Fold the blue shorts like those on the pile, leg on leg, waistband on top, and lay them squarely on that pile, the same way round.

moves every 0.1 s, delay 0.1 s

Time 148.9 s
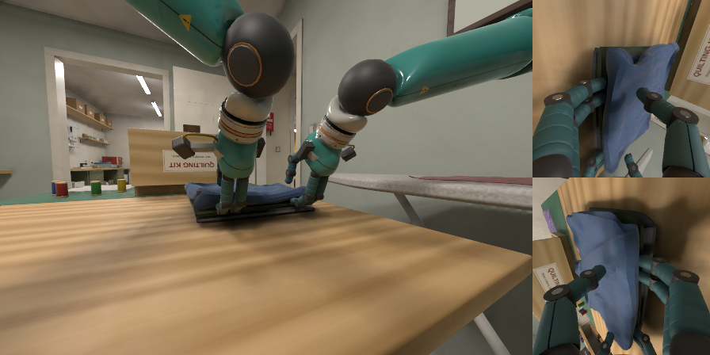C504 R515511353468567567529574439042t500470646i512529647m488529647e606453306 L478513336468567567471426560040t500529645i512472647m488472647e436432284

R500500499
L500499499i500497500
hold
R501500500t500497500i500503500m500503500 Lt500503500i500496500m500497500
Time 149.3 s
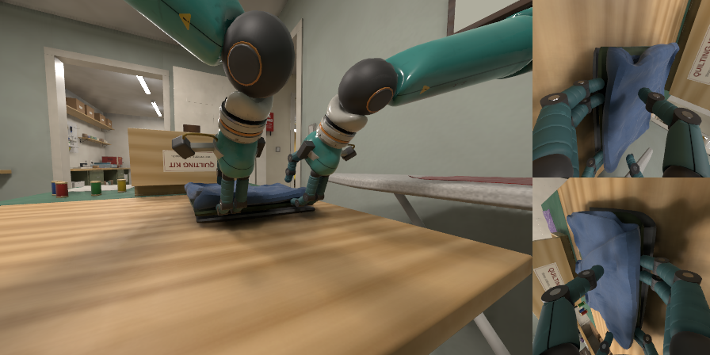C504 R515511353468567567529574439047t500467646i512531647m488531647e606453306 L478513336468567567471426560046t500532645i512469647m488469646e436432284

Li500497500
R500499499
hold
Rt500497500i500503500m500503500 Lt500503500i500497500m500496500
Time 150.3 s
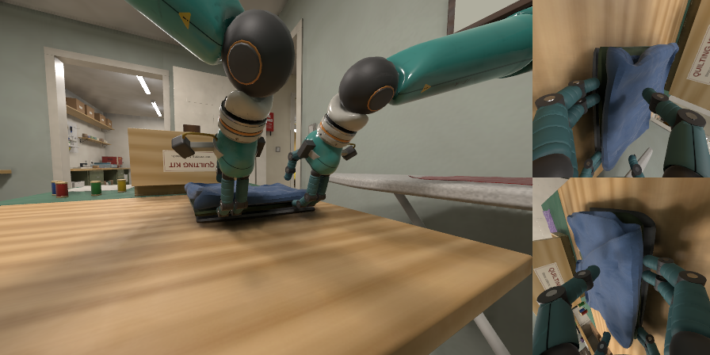C504 R515511353468567567529574439060t500461646i512538647m488538647e606453306 L478513336468567567471426560059t500539645i512463647m488462646e436432284

L500500500
R501500499 L500500500
R501500498 L501500498499500500500
R502500496499500500500 L502500496
R503499493498500499500 L503500494498500499500
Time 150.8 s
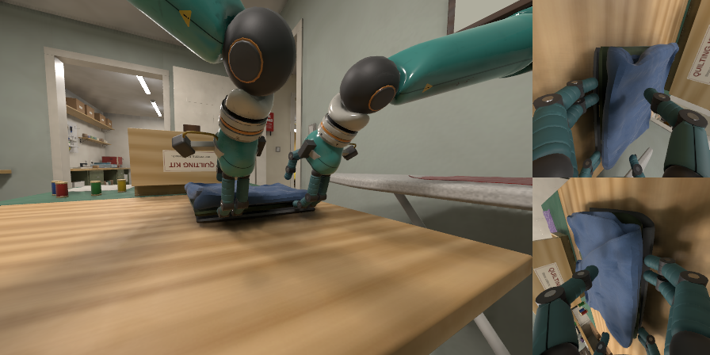C504 R516511352468567567529574439061t500460646i512538647m488538647e607453306 L479513335468567567471426561061t500540645i512462646m488461646e436431284

R504498491498500499500 L504499492498500499500
R505497490497500499500 L504498491497500499500
R506495489496500498500 L505496490496500498500
R506490489496500498500e504489492 L506492489496500498500
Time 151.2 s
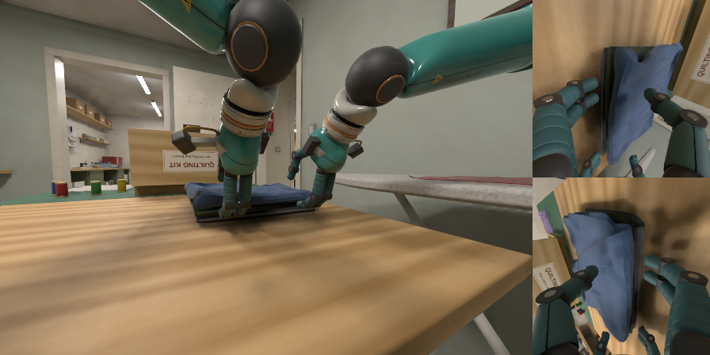C504 R518510348470571564530571436061t500460646i512538647m488539647e608452303 L480512331469571564469429564061t500540645i512461646m488461646e436430283

R505485491495500498500e503489492 L506488490495500498500
R502479495494500497500 L504483493494500497500e488496496
R499477499494500497500 L501479497494500497500e482500498
R494477504494500497500 L497478501494500497500e483499497
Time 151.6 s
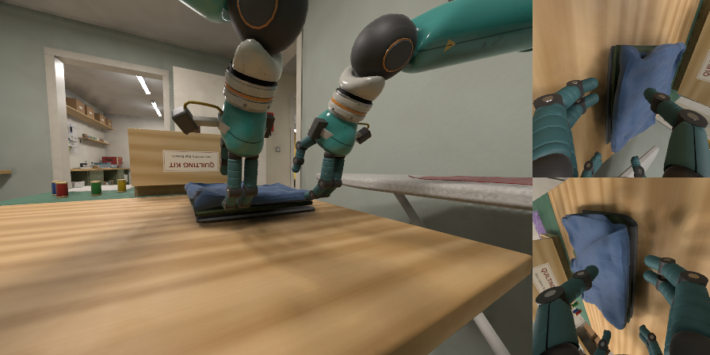C504 R519503345472576558533564431061t500460646i512538647m488539647e609447301 L482506328472576558467436569061t500540645i512461646m488461646e431429281

R490478508494500497500 L495479505494500497500
R487481511494500497500 L493480510494500497500
R484484513494500497500 L491482513494500497500
R483486515494500497500 L490485516494500497500
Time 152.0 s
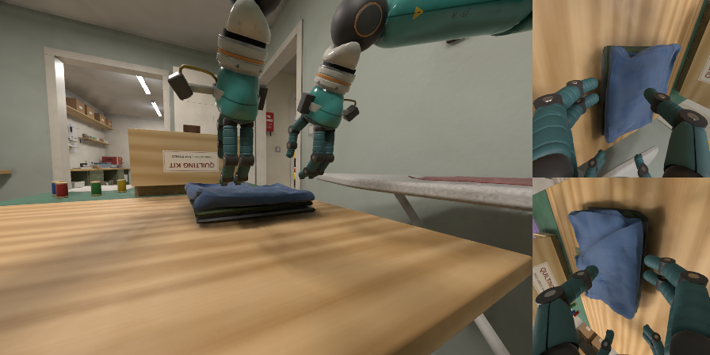C504 R515494348476583551536556425061t500460646i512538647m488539647e601443306 L480497330476583551464444575061t500540645i512461646m488461646e425428279

R484489517494500497500 L489488517494500497500
R484491518494500497500 L489490518494500497500
R484493519494500497500 L488491518494500497500
R485496520494500497500 L488493519494500497500
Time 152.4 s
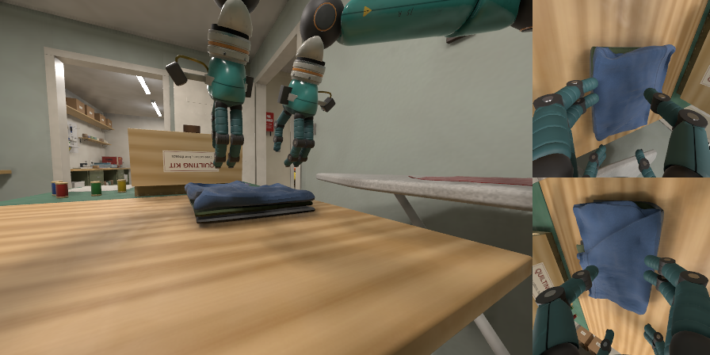C504 R508490355480588542538547420061t500460646i512538647m488539647e591441313 L476492337480588542462453580061t500540645i512461646m488461646e421430279

R485498520494500497500 L488495519494501497500
R485498520494500497500 L488498519494501497500
R485499520495500497500 L488498519495500497500
R485500520495501497500e473498508 L489499519495499498500
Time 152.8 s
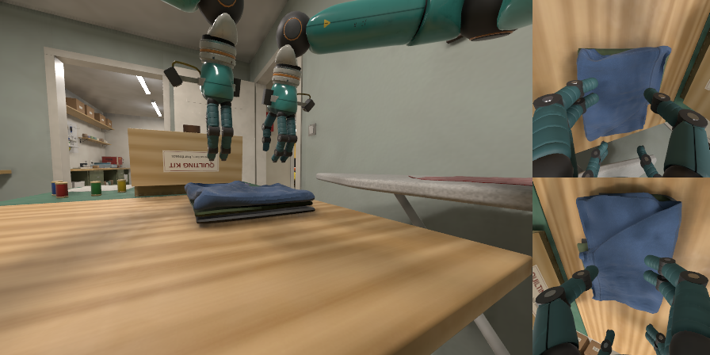C504 R501489364484593533540537416061t500460646i512538647m488539647e579441318 L470490346485593533460463584061t500540645i512461646m488461646e420434281

R486500520495501497500 L489500519494500498500
R487500518495500498500 L489501518494500497500
R487502516495500498500 L490501516495500497500
R489502515496500498500 L492501514497500498500
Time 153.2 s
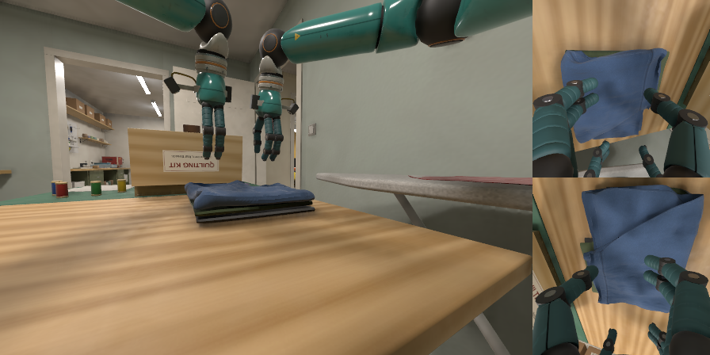C504 R495489372488596525541528413061t500460646i512538647m488539647e566441322 L466490353488596525458472587061t500540645i512461646m488461646e422438284

R491501513497500498500 L493502512497500499500
R493500510498500499500 L494501510497500499500
R494501508498500499500 L495501508498500499500
R496501506 L496501505499500499500
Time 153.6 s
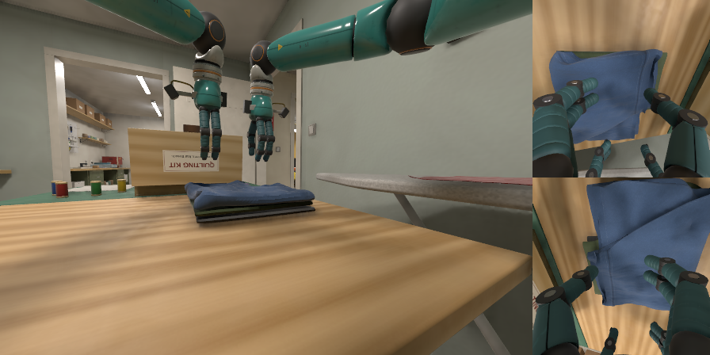C504 R491489377490597520542522412061t500460646i512538647m488539647e557443323 L463491358490598520458478588061t500540645i512461646m488461646e425441286

R497501504499500499500 L498501503499500499500
L499500502
hold
hold
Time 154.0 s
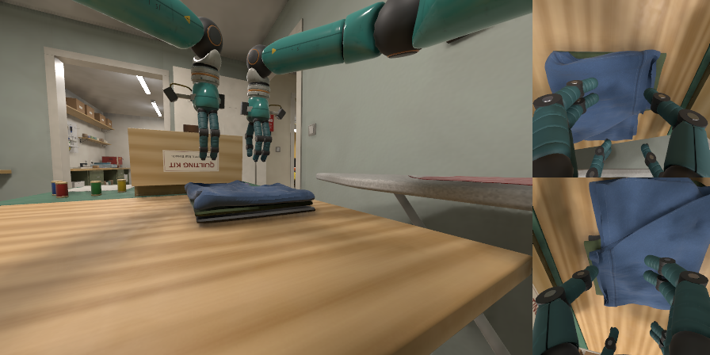C504 R490490378491598519542520412061t500460646i512538647m488539647e555443323 L462491360492598519458479588061t500540645i512461646m488461646e426441286

R500499500
hold
R499500501 L499500501
R498502502501500501500 L498501503501500501500
R496503502 L498502504
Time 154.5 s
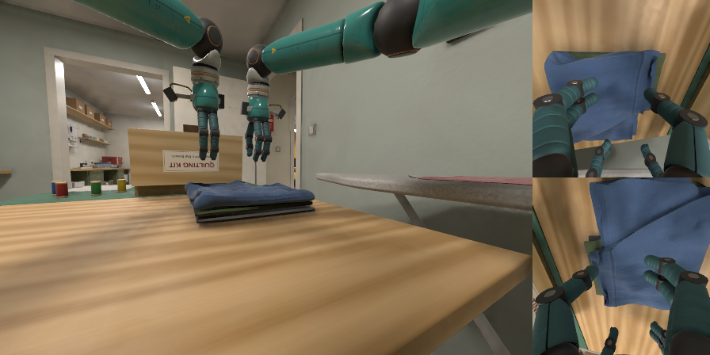C504 R490490379491598519542521412061t500460646i512538647m488539647e555444323 L462491360491598520458478588061t500540645i512461646m488461646e426441287

R495503503501500501500 L497503506501500501500
R494504504502500501500 L496504508502500501500
R493506505502500501500 L495505509502500501500
R492507506502500501500 L494506510502500501500
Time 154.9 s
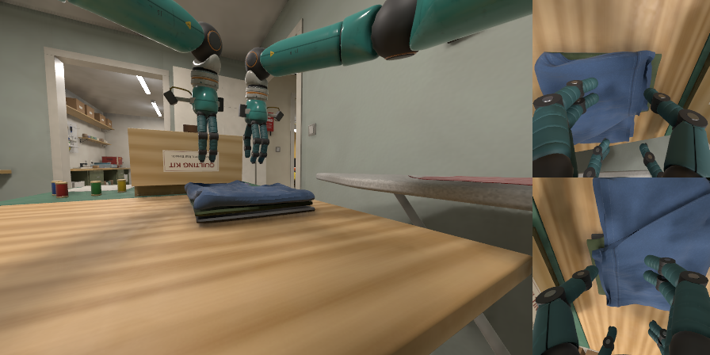C504 R488491380490597521542524412061t500460646i512538647m488539647e553445324 L460493363490597521458476588061t500540645i512461646m488461646e427443287

R491507507503500501500 L494506511503500501500
R492507506503500501500 L494507511503500501500
R492508506503500501500 L494507510503500501500
R492509507503500501500 L494508510503500502500
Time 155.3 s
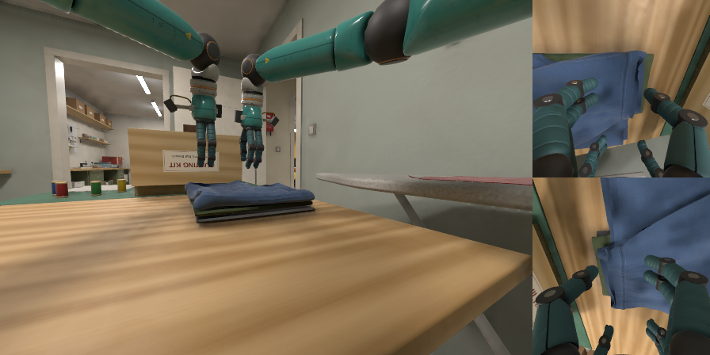C504 R484494383488596525541528413061t500460646i512538647m488539647e551447324 L457496368488596525459472587061t500540645i512461646m488461646e428445288

R493509507503500502500 L495508510503500502500
R494509507503500502500 L495509510503500501500
R495510506503500501500 L495510509503500501500
R496511506503500501500 L495511508503500501500
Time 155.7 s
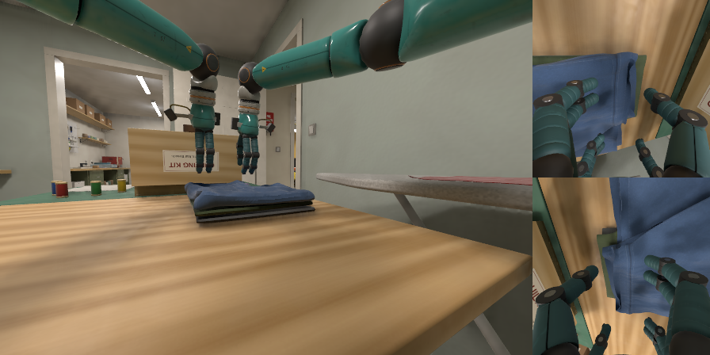C504 R481498386486595529541532414061t500460646i512538647m488539647e549449325 L455499372486595529459468585061t500540645i512461646m488461646e428448289

R496511506503500502500 L496511508503500501500
R497511506503500502500 L497512507503500502500
R498511505503500501500 L498513506503500502500
R499512504502500501500 L498512504502500501500
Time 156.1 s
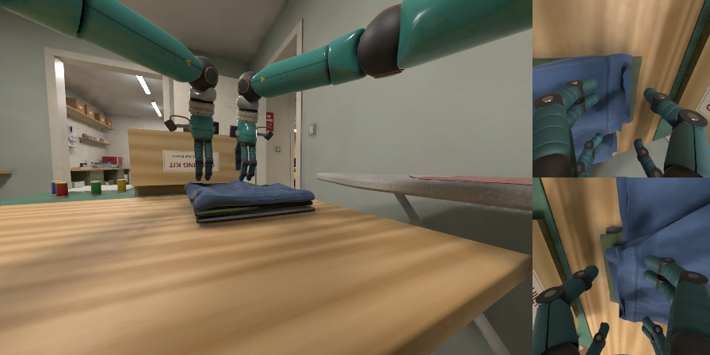C504 R479503389484593533540537416061t500460646i512538647m488539647e549452326 L453504375484593533460463584061t500540645i512461646m488461646e428450290

R499511503502500501500 L498511503502500501500
R499508502502500501500 L499509502502500501500
R500506500 L499507501
R500505500501500500500 L500505500501500500500
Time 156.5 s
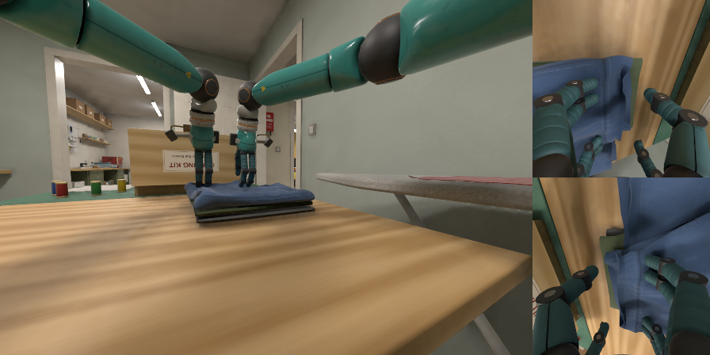C504 R479507390483592536539540417061t500460646i512538647m488539647e550453326 L453509377483592536461460583061t500540645i512461646m488461646e427452290

R500504501501500500500 L500504500
hold
hold
R500500500
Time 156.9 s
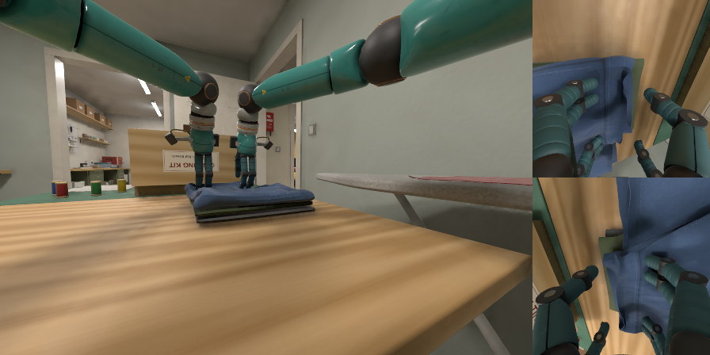C504 R479509390483591537539540417061t500460646i512539647m488539647e551454326 L453510377483592536461460583061t500540645i512461646m488461646e426452290

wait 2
R500501500i500501499m500501499
R500502500 L500501501
R500502501 L499502501
R500502501 L499503501
R499502500i500500501
L500501500
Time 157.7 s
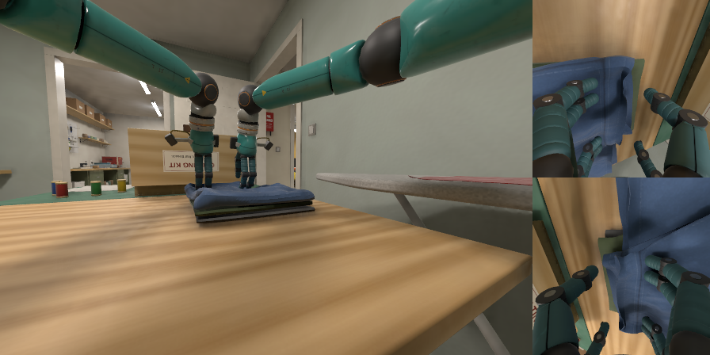C504 R479509390483591537539540417062t500460646i512539646m488539646e551454327 L453511377483592536461460583061t500540645i512461646m488461646e427453290

hold
Rm500500501 Lm500499501
hold
L500501500
L500502500
L500502501
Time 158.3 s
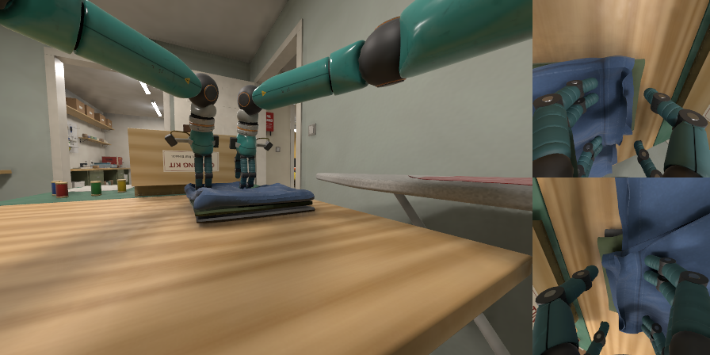C504 R479509390483591537539540417062t500460646i512539647m488539647e550454327 L453511377483592536461460583062t500540645i512461646m488461647e426453290

R500500502 L500502501
R499500502m500501500 L499502502
R499501502
R498501503 L498501503
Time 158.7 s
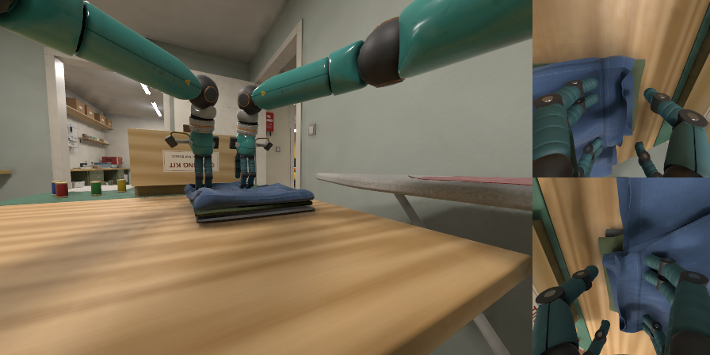C504 R479509391483592537539540417062t500460646i512539647m488539647e550454327 L452512377483592536461460583062t500540645i512461646m488461647e427454290

R498501505 L498501505
R498501506i500500499 L497501506m500500499
R497500506m500499500 L497500506
R497500506 L497501505m500501499
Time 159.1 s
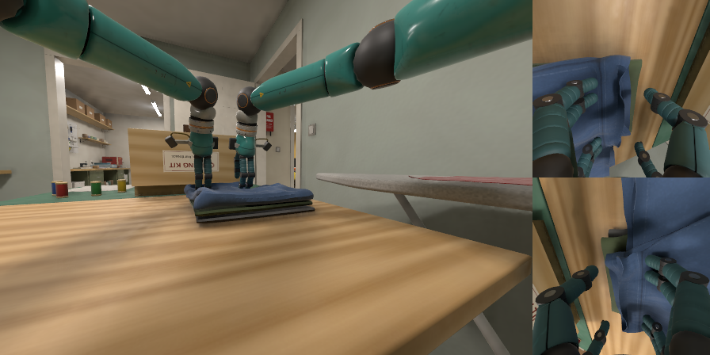C504 R478509393483592536539540417063t500460646i512540646m488540647e547455327 L451511379483592536461460583062t500540645i512461646m488460646e429455291

R497501506 L497501505
R498501505 L497501505m500502500
R498500504m500498500 L498501504
Lm500502501
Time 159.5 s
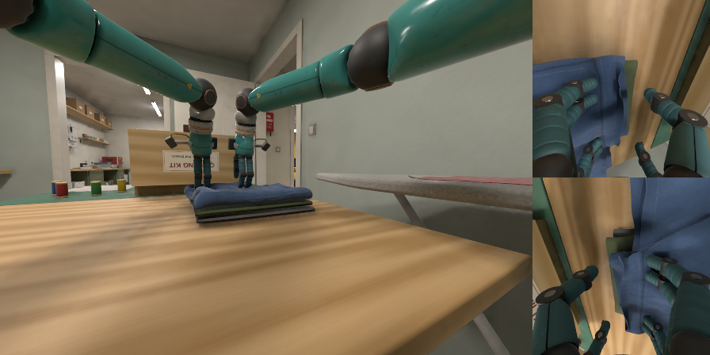C504 R477509395483592536539540417063t500460646i512540646m488540647e545456327 L450512381483592536461460583062t500540645i512461646m488460646e430456292

L500500501
Ri500499501m500498500
hold
Ri500498501
hold
R500501501 L500501501
R499501502 L499501502
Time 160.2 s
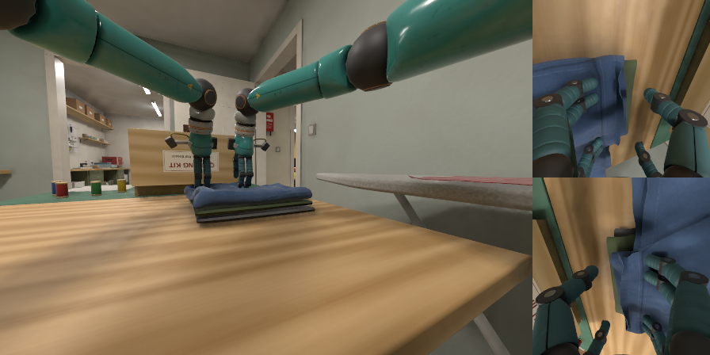C504 R477509395483592537539540417062t500460646i512539647m488539647e545456327 L450511381483592536461460583062t500540645i512461646m488461647e430456292

R499501503 L498501504
R498501504 L497500505
R498500504 L497501505
R498500504 L497501506m500502500
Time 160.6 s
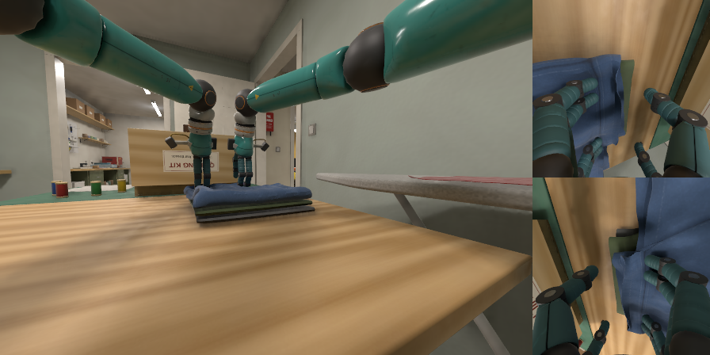C504 R476509396483592536539540417062t500460646i512539647m488539647e543457326 L449512383483592536461460583062t500540645i512461646m488461647e432457292

R498501504i500499499 L498500505
R498501503 L499500504
hold
L499501501
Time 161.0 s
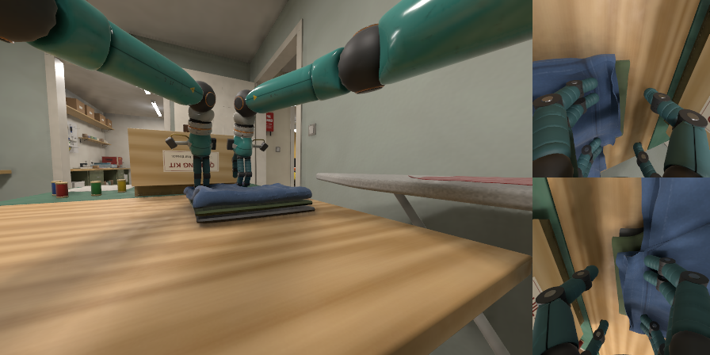C504 R475509397483592536539540417061t500460646i512538646m488539647e541457326 L449511385483592536461460583061t500540645i512461646m488462647e435458293

hold
Ri500501500 Lm500501499
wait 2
Rm500500499
Rm500500499 L499500501m500500501
Ri500501501m500501500
Rm500500501 L500501501
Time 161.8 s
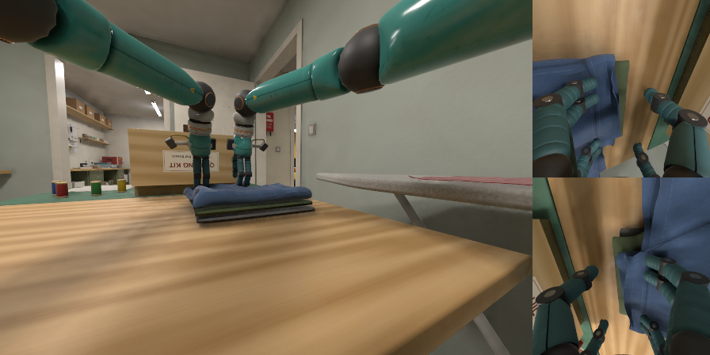C504 R475509397483592537539540417061t500460646i512538646m488539646e541457326 L448511385483592536461460583061t500540645i512461646m488461646e435458293

Lm500499500
Lm500500499
R500500501 Lm500500499
R500498501 L500498500m500501500
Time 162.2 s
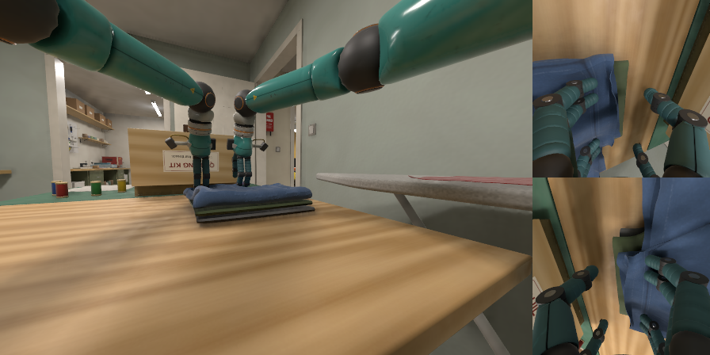C504 R475509397483592537539540417062t500460646i512539647m488539647e541457326 L448512385483592536461460583062t500540645i512461646m488461646e435458293

R499496500 L500495500m500500501
R499492500 L500492501
R499489500 L500490500
R500485499 L501487499
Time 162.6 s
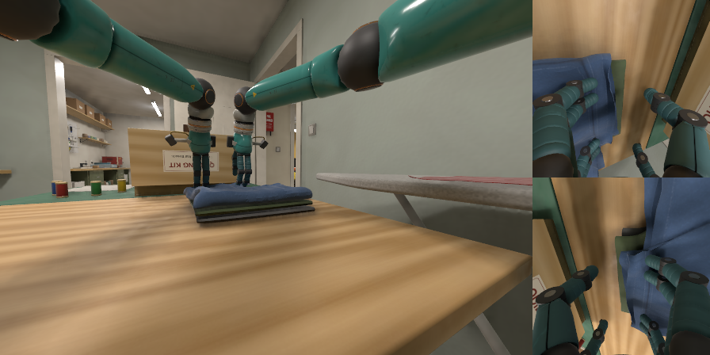C504 R475506397483592537539540417062t500460646i512539647m488539647e541456326 L449508385483592537461460583062t500540645i512461646m488461647e436457292

R502483498499500500500t500496500i500503500m500503500 L501484498t500504500i500497500m500497500
R505481498 L501482496499500500500
R508479497t500495500i500504500m500505500 L501479494t500505500i500495500m500496499
R512479495499500499500t500496500i500505500m500505500 L501479490t500505500i500495500m500495500
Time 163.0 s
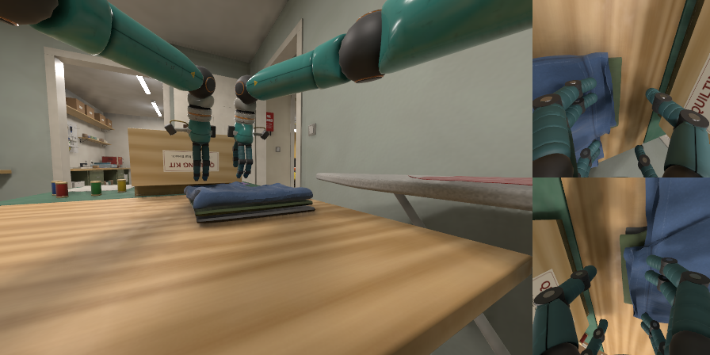C504 R477498396483592536539540417068t500457646i512542647m488542647e542452325 L449501383483592536461460583068t500543645i512458646m488458647e436453291

R515479494t500496500i500505500m500505500 L501479487499500499500i500495500m500495500
R516480494t500495500i500506500m500506500 L501480486t500506500i500494500m500494500
R518481493499500500500t500495500e519486497 L502480485t500504500
R518482493t500494500i500506500m500506500e519486496 L502481484499500500500t500506500i500494500m500494500
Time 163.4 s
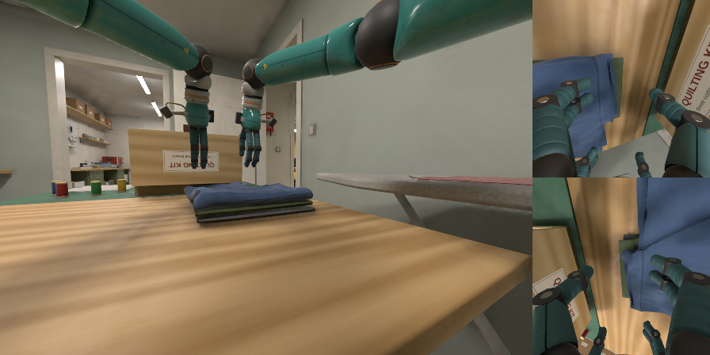C504 R484489393484592535540539417079t500451646i512548647m488548647e550446324 L450492377484592535460461583079t500549645i512452647m488453647e429445289

R518483492499500499500t500495500 L502482483i500496500m500496500e490481492
R519484492499500499500t500493500i500507500m500507500 L503483483498500499500t500507500i500493500m500493500
R519484492498500500500t500496500i500504500m500504500 L503483483t500503500i500497500m500497500
R519485492t500493499i500507499m500507499 L503484482t500507500i500493500m500493500
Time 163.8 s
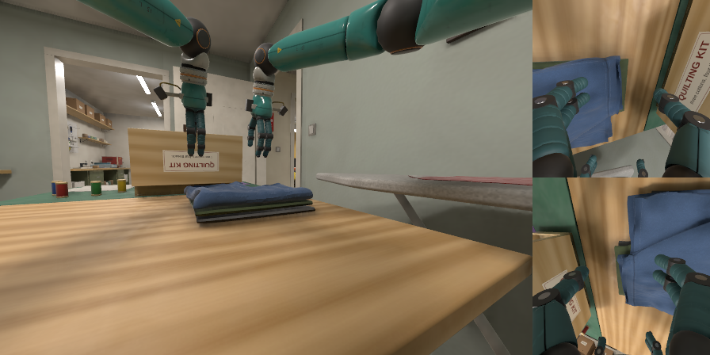C504 R493481390484593533540537416092t500445646i512554647m488554647e558441323 L451484370484593534460463584091t500555645i512446647m488447647e424438285

R519485491499500499500t500497499i500503499m500503499 L503484481499500500500t500502500i500497500m500497500
R519486490t500493500i500507500m500507500 L503485481t500508500i500492500m500492500
R519486491499500500500t500498500i500503500m500503500 L503485481499500499500t500503500i500497500m500497500
R519487492t500492500i500508500m500508500 L503486482t500508500i500492500m500492500
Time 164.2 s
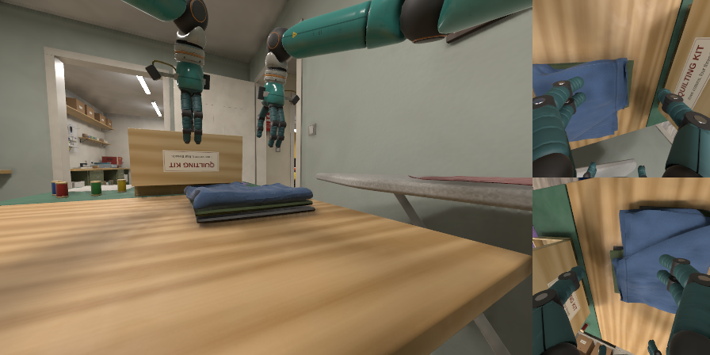C504 R501475386484593533540536416104t500439645i512560647m488560647e566438320 L452477361485593533460464584103t500561646i512440647m488440647e419433281

R518488492499500499500t500498500i500502500m500502500 L503487483499500500500t500503500i500497500m500497500
R516490492499500499500t500492500i500508500m500508500 L502490485t500508500i500492500m500492500
R514492493t500498500i500502500m500503500 L503491487499500499500t500503500i500497500m500497500
R511493495499500500500t500493501i500508500m500508500 L502492489t500507500i500492499m500492499
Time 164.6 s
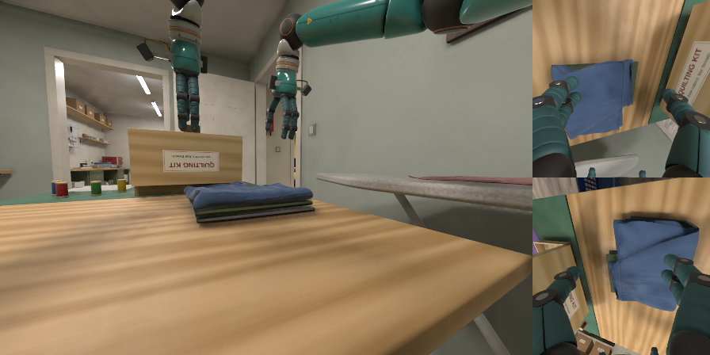C504 R508470382485594532540535415117t500433645i512567647m488567647e573437318 L453472355485594532460465584117t500568646i512433647m488434647e416429277

R509494496t500497500i500502500m500502500 L502494491499500500500t500503500i500497500m500497500
R506496497t500493500i500507500m500507500 L501496493t500507500i500493500m500493500
R504497498m500504500 L501497496
R502498499 L500498498
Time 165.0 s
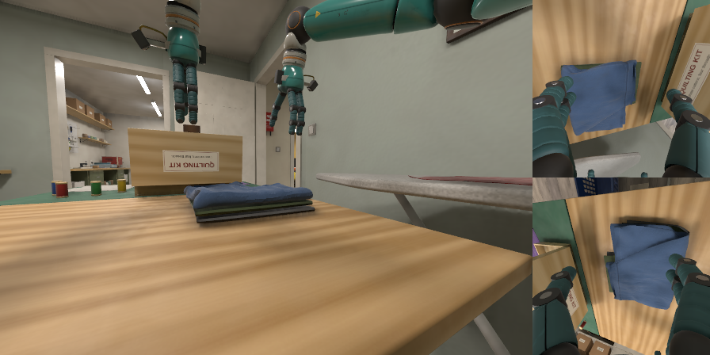C504 R511469381485594531540534415126t500426646i512573647m488573647e575436317 L454470351485594531460465585126t500574646i512427647m488427647e415428276

hold
hold
hold
hold
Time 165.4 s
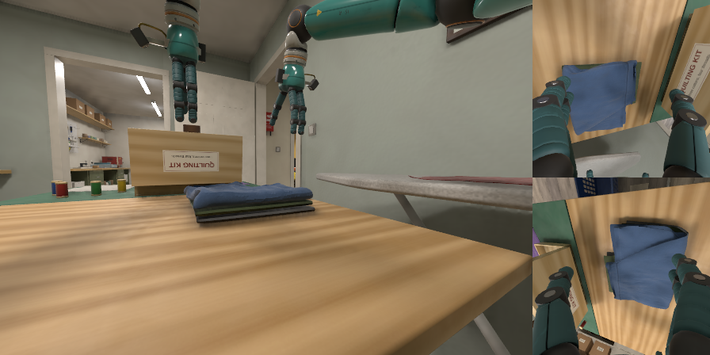C504 R512468381485594531540534415126t500425646i512574647m488574647e575436317 L454470351485594531460465585126t500575646i512426647m488426647e415428276

hold
hold
hold
hold
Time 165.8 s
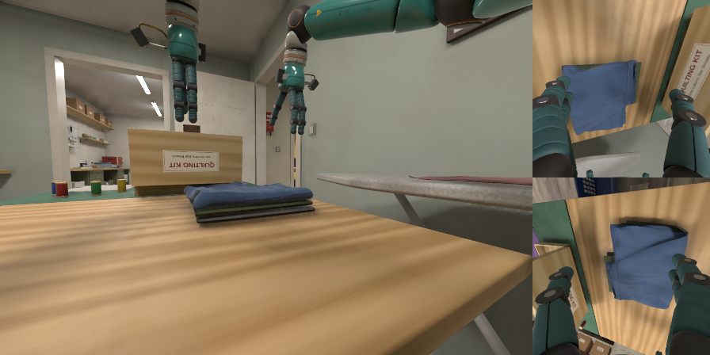C504 R512468381485594531540534415126t500425646i512574647m488574647e575436317 L454470351485594531460466585126t500575646i512426647m488426647e415428276

done
